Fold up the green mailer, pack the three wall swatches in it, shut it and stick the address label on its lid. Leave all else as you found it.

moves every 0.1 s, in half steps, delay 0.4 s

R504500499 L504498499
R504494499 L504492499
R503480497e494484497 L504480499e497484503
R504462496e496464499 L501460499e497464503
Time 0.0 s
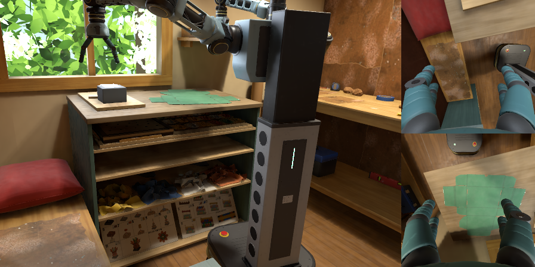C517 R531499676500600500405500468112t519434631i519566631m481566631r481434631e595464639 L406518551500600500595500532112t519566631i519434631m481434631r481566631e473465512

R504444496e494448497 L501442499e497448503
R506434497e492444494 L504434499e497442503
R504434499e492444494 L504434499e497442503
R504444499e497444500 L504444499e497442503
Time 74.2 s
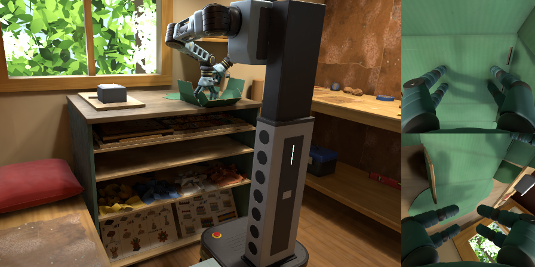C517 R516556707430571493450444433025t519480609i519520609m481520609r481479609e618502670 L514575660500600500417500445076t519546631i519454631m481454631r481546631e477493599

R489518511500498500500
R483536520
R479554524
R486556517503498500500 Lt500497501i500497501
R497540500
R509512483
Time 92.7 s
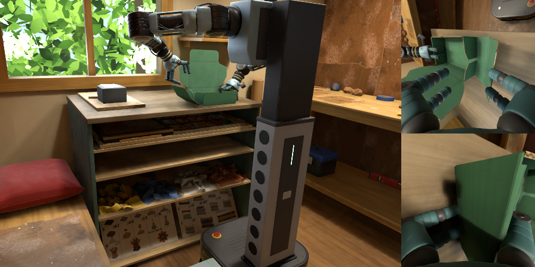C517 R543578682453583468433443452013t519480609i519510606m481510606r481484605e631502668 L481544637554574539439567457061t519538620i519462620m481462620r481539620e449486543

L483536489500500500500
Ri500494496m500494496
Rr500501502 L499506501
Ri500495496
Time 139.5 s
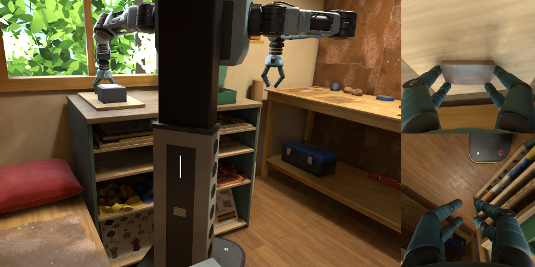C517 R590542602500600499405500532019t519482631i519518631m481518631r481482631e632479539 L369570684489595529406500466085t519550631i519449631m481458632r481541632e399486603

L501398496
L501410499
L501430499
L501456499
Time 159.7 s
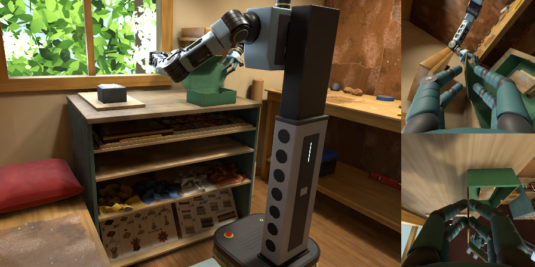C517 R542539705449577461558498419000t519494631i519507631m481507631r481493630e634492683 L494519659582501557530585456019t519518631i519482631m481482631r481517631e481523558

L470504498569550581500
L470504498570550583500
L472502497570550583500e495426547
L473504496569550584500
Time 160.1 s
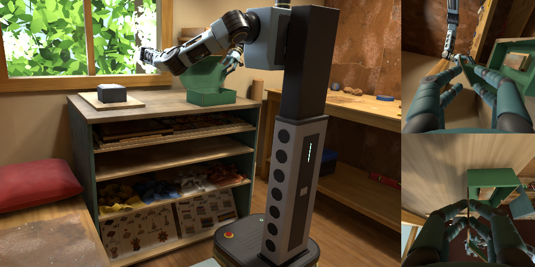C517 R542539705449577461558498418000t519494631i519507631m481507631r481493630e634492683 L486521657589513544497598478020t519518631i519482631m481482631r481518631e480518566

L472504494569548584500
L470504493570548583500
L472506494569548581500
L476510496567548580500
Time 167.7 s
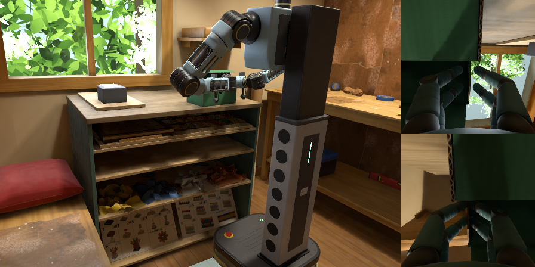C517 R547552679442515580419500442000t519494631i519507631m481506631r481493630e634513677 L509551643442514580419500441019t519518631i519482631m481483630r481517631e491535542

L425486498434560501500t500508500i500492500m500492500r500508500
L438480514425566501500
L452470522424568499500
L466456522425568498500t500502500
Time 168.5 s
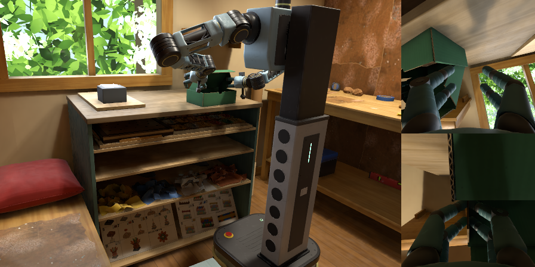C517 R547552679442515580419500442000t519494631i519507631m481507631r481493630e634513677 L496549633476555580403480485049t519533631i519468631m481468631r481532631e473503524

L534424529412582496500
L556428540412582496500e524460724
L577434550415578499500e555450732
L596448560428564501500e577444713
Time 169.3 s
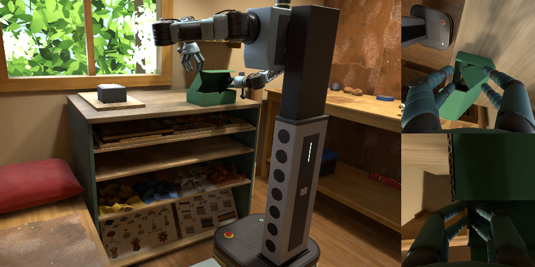C517 R547552679442515580419500442000t519494631i519507631m481506631r481493630e634513677 L499531641518598506427509568050t519533631i519467631m481467631r481533631e470490564

L607514577e597500587
L586522562503498503500e580506564
Rt500511495i500482490m500482490r500516491 L562532543506498503500e555510539
Rt500504498i500494497m500494497r500506497 L534536520
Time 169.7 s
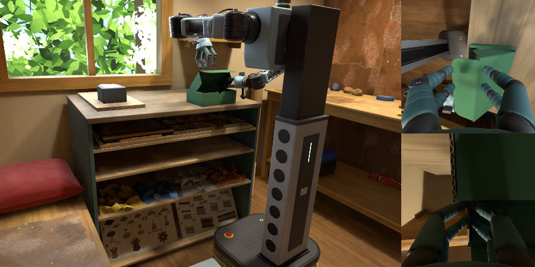C517 R547552679442515580419500442000t519494631i519507631m481507631r481493630e634513677 L515526652516596479443527578050t519533631i519467631m481467631r481533631e484483591

Rt500499500i500501500m500501500r500499500 L514532506
Rt500497500i500503500m500503500r500497500 L504520499
Rt500495500i500505500m500505500r500495500
Rt500491500i500510500m500509500r500490500 L500506497501500501500t500501500
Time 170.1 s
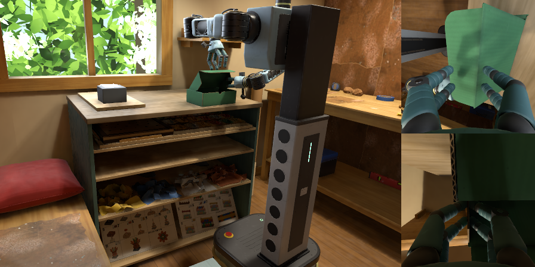C517 R547552679442515580419500442000t519493631i519507631m481507631r481493630e634513677 L530529663515596478443527578050t519533631i519467631m481467631r481533631e498483602

R500498497t500491500i500508500m500507500
R506498492t500495500i500505500r500495500 L500502497
R513496482t500499500 Lr500501500
R527492462
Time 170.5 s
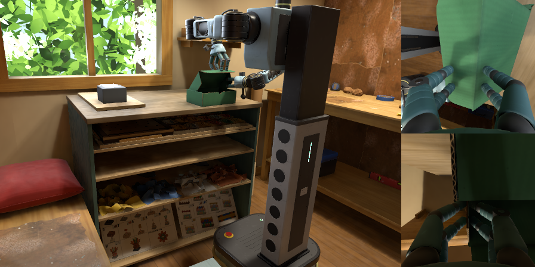C517 R547552679442515580419500442004t519489631i519509631m481510631r481490631e634513677 L532533665515597480443525578050t519533631i519467631m481467631r481533631e499484603

R543490447499498501500t500505500i500496500m500495500r500504500e514504497 Lt500500501
R557490444493496501500t500505500
R565492458480492503500t500505500i500496500r500504500
R565500498456486504500t500505500i500495500m500495500r500504500
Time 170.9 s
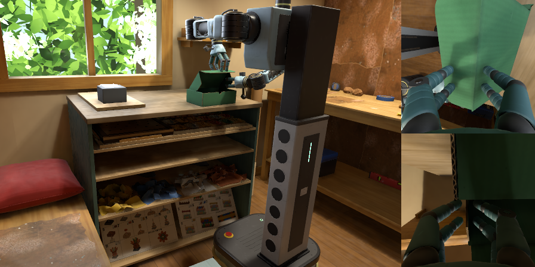C517 R548552678442514580419500442018t519482631i519517631m481516631r481483631e635513677 L532533665514597480443524578051t519534631i519467631m481467631r481533631e499484603

R558506533433480507500t500505500m500495500r500504500
R534508551415476508500t500505500i500495500m500495500r500504500
R509506550404474508500t500505500i500495500m500495500r500504500
R490504541398472510500t500505500i500495500m500496500r500504500
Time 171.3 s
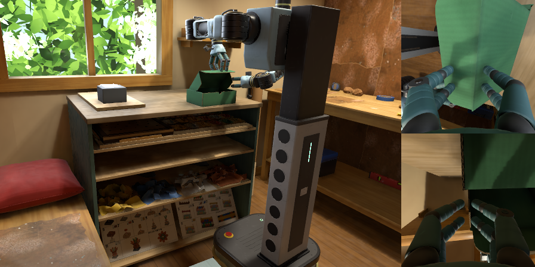C517 R555550671440517578420497440010t519487631i519513631m481512631r481486631e639513677 L532533665514597481443524578051t519534631i519467631m481467631r481534631e499485603

R480502537398472510500t500503500i500496500m500497500r500504500
R477496531411476512500r500504500 Lt500500499
R479488527431482512500t500504498i500496498m500496498r500503499
R483486520456488510500t500505498i500493497m500493497r500505498
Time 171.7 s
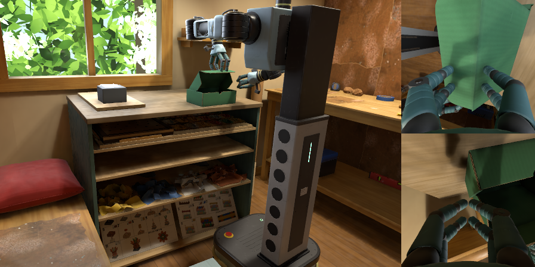C517 R562553677432543559428471437000t519493631i519508631m481507631r481490631e662498674 L532533665514597480443524578051t519534632i519467631m481467631r481534631e499485603

Lt500499500
hold
Lr500499500
hold
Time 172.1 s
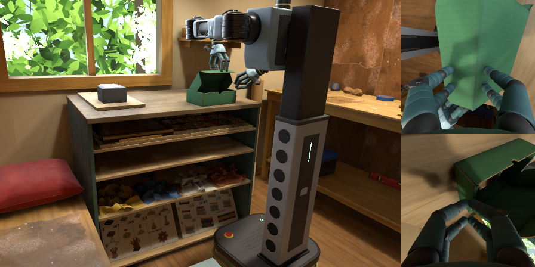C517 R559555681424561522437439451000t519494632i519507632m481506632r481492631e670489671 L532534665514597480443524578051t519534631i519467631m481467631r481534631e499485603

Rt500504498i500494497m500495498
R494504497500502500500r500504498
R486510497e482504513
R477518497500504500500t500503499i500495498e469508520
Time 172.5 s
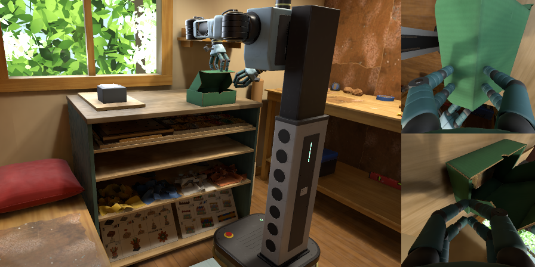C517 R558553682422561513440433456000t519495631i519507632m481505631r481492631e670487671 L532534665514597480443524578051t519533631i519467631m481467631r481534631e499485603

R477524497501504501500t500503499
R480526494t500503498
R489522494t500503498
R493514496r500504498 L500502494506500503500t500497500i500505500m500505500r500495500
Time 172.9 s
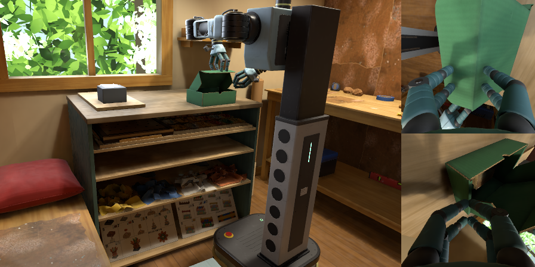C517 R556554682422561514440433457000t519495631i519507631m481505631r481492631e669488672 L532533665514597480443524578051t519533631i519467631m481467631r481534631e499485603

L500504494515502510500t500494499i500509499m500509499r500491499
Rm500496498 L499510493528504520500i500509499r500491499
L499514493544504530500t500493499i500508499m500508499r500491499
L500520492555502539500t500494500i500506500m500506500r500492499
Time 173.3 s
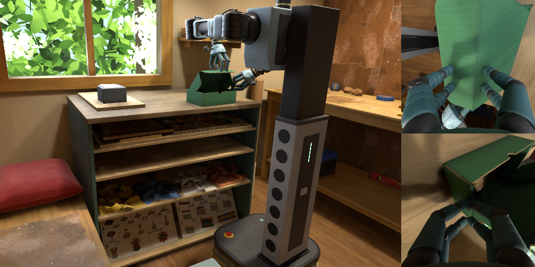C517 R554558682422560515440433457000t519495631i519508631m481505631r481492631e665490674 L532534665514597480443524578050t519533631i519467631m481467631r481533631e499484603

L501522493562502543500t500495500i500506500m500506500r500493499
L503524492565500543500t500496500i500506499m500507499r500493499e466486471
Rr500503498 L503528492565500543500t500496500i500507499m500508499r500494499e479488481
L504536487563500542500e494490494
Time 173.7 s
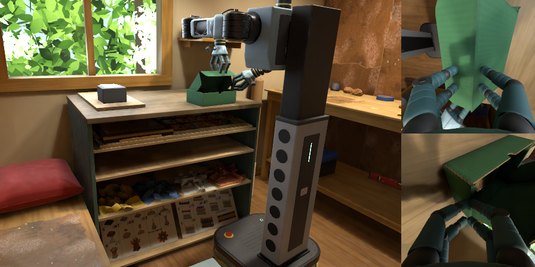C517 R554558682421560515440432457000t519495631i519509631m481505631r481492631e665490674 L532535665502600496442504581036t519527630i519475630m481474630r481526630e495484600

Rm500496498 L507544482562500543500e506502506
R497508497 L511548480555502539500i500503499m500504499r500498500
L510544482545502531500t500501500i500501500m500501500r500500501
L507532487531500520500i500498500m500499500r500501500
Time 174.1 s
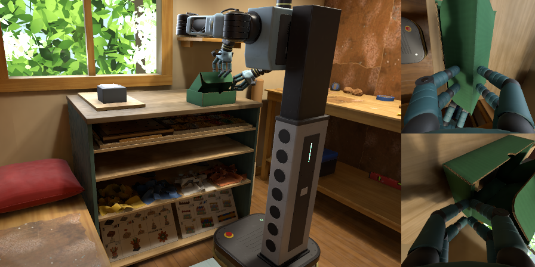C517 R554558682421560515440432457000t519495631i519509631m481505631r481492631e665490674 L532539664478592531446462575028t519522630i519478630m481478630r481521630e489482595

L503520494t500502501i500497501m500498501r500502501
Rt500503499 L499510499508498506500i500496501m500497501
Lt500502500
Lr500501500
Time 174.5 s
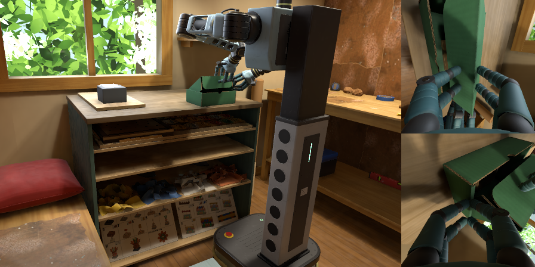C517 R553558682421560515440432457000t519496630i519509631m481504631r481492630e664491674 L534545662461573556458432560026t519522630i519480630m481480630r481522630e490483596

Ri500492497m500497498 Lt500501500m500498501r500501500
L496504501i500498500m500498501
L496510499504500504500m500497501r500501500
L497518497510502507500t500502500i500496501m500496501r500503500
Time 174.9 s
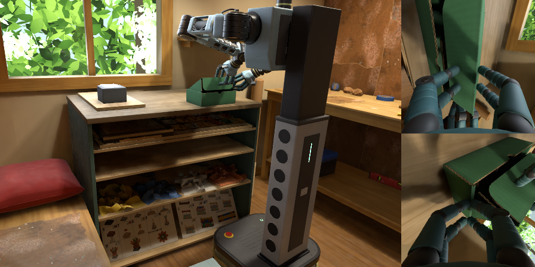C517 R554558682421560515440432457000t519496630i519509632m481504631r481492630e665491674 L534546661459569560460427556031t519525631i519477630m481478630r481524631e491484597

L500528492511502509500t500503500m500495501r500503500
L503532489510502507500i500497500r500503500
L503528486494500497500i500497500m500496500
L503520486479500487500m500497500
L504516487463500477500m500497500r500501500
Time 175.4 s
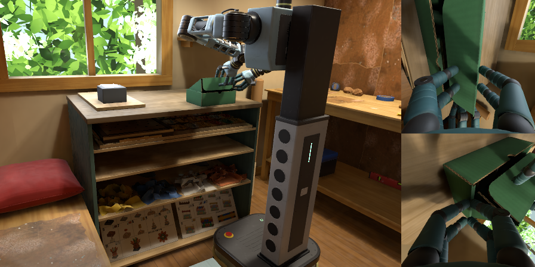C517 R553558682421560515440432457000t519496630i519509631m481505630r481492630e665491674 L534547661458567561461426555035t519526631i519475631m481476631r481525631e492485598

L506518486458500474500m500499500
L506526486463500477500i500501500m500501500r500499500
L506534486473500481500t500495499i500507499m500507499r500493499
L504540487t500494498i500509498m500509498r500490498
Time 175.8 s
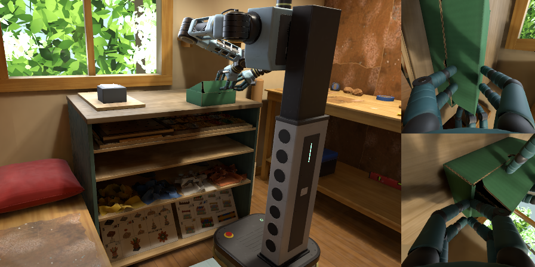C517 R553558682421560515440432457000t519496630i519510631m481505630r481492630e665491674 L536552659459567562462426555041t519529631i519472631m481472631r481529631e492487598

L504540490t500494499
L503532492t500494499i500506499m500506499r500491498
L503524494r500493499
Lt500497500i500501500m500501500r500496500
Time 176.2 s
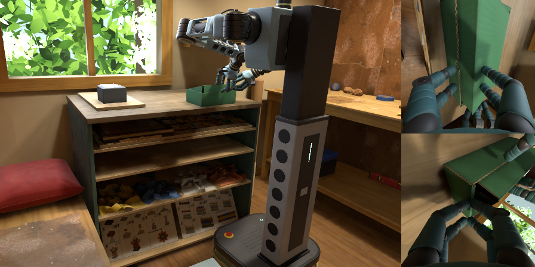C517 R553558682421560515440432457000t519496630i519509631m481505630r481492630e665491674 L537556657468583547454444568041t519530631i519473631m481472631r481530631e490488596

L499506499t500499501i500499501m500499501r500498501
R501500499 L499496499t500500501i500498501m500498501r500499501
R503492500 L499486499
R506478503 L499472499i500498501m500498501
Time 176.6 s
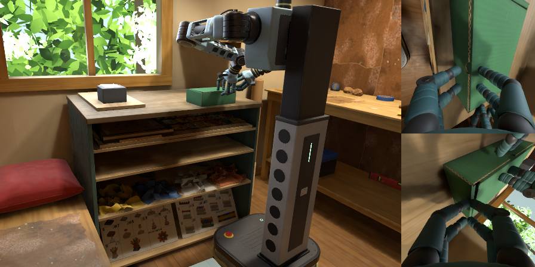C517 R553558682421560515440432457000t519496630i519509631m481505630r481492630e665491674 L538561656470585544452447570027t519524630i519481629m481481629r481523630e490491596

R510466504501500496500r500503499 L496462496500498500500t500498499i500501500m500502500r500497499
R518462502500498489500t500497500i500499499m500503500r500498500 L485462484499486496500t500493498i500508498m500508498r500491497
R528466500500494475500t500488501i500509500m500513501r500490501 L466468469497470489500t500498501i500499501m500500501r500499501
R542464498498488455500t500483500i500515500m500519501r500484501e506458494 L440470447496446479500t500498500i500505499m500504499r500495499
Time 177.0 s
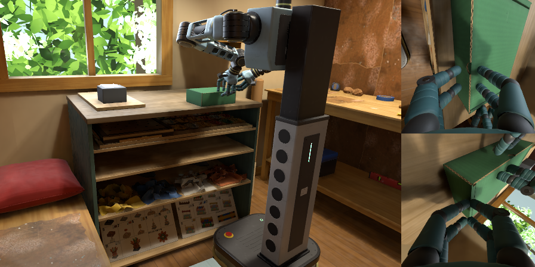C517 R554558682422560515440432458000t519496630i519509631m481505630r481492630e665490674 L538561656470585544452447570027t519523631i519480630m481480630r481523631e490491596

R557460495496482433500t500484500i500515500e497458500 L414470430496426470500t500502501i500496501m500496501r500504501
R567454488492478421500 L400466419495412466500i500497501m500497501r500503501
R571448484491474414500t500496500 L395466413493406465500e430496400
R572448482492474412500m500501500r500499500 L393464409492404463500e434494388
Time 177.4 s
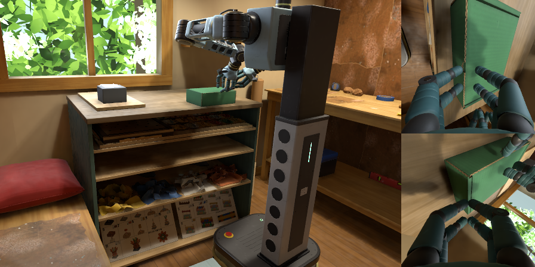C517 R556553683425564515437436457001t519492631i519509631m481508630r481489630e667486673 L536556654470586542447448568020t519519630i519483630m481483630r481517629e488489594

R571448486492474415500e433446529 L392464410492404463500e440490379
R561456488495480426500 L390464409492404463500
R548466492495484443500t500501500i500499500m500499500r500501500 L390464409492404463500
R530478493497490463500 L392462407492402463500
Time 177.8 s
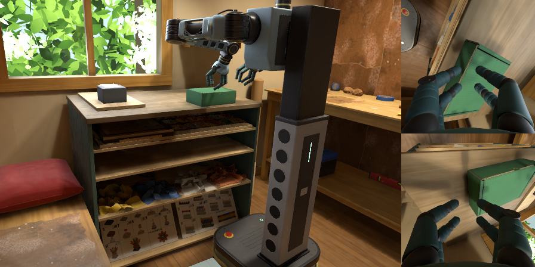C517 R566548683453588507421462451030t519476631i519523631m481524631r481476631e666479674 L522551642471592527416462539024t519521631i519480631m481480631r481520631e478489582

R516488496 L395464410492406463500
L409468421492418469500
L428476439495436474500
L455484460496460484500
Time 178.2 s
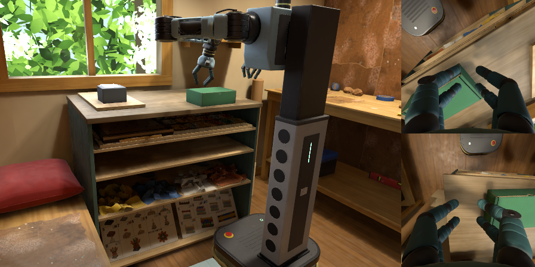C517 R577541681491600501419493442031t519476631i519524631m481524631r481476631e658472677 L505545628481598510402482491025t519521631i519480631m481480631r481521631e469487562

hold
L493496493499492499500
L500498497
hold
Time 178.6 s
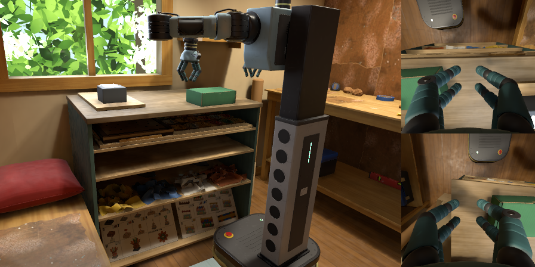C517 R579539681499600500420500440029t519477631i519523631m481523631r481477631e655471678 L490540615497600501415498448025t519521631i519480631m481480631r481521631e467486542

hold
B501501502
B502503508
B504505516
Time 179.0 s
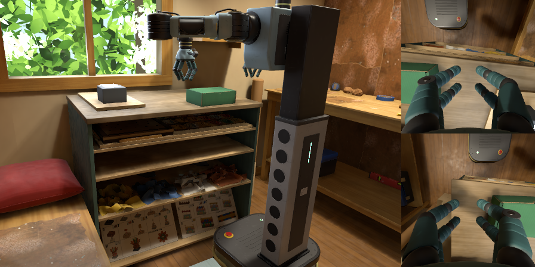C517 R579539681500600500420500440029t519477631i519523631m481523631r481477631e655471678 L487539612501600500420501440025t519521631i519480631m481480631r481521631e467486538

B506508526
B509512535
B511515544
B513518551
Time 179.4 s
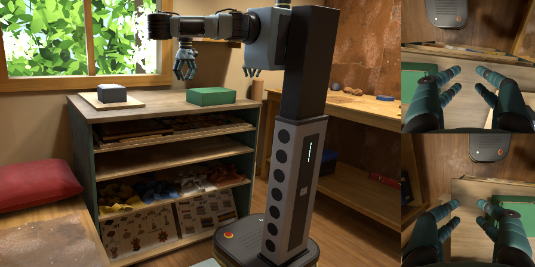C517 R578539681499600500420500440029t519477631i519523631m481523631r481477631e653471679 L487539612500600500420500440025t519521631i519480631m481480631r481521631e467486537

B515520558
B516522565
B517524571
B518526575
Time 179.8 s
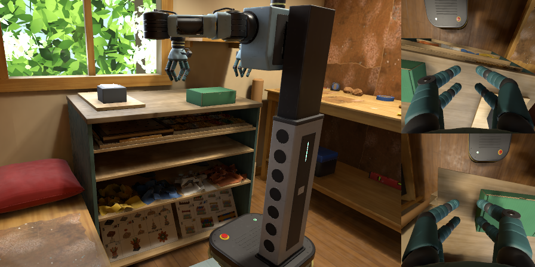C517 R562539679499600500426499432029t519477631i519523631m481523631r481477631e637471684 L477539601500600500426500432025t519521631i519480631m481480631r481521631e464486526

B520527579
B520529583
B520530585
B520530586
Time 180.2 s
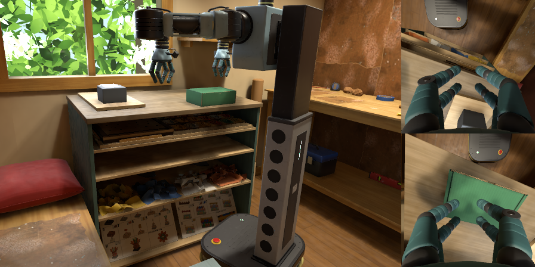C517 R530540671500600500440500420029t519477631i519523631m481523631r481477631e604471689 L461539579500600500440500420025t519521631i519480631m481480631r481521631e463486502

B521529586
B521529585
B520529583
B519528580
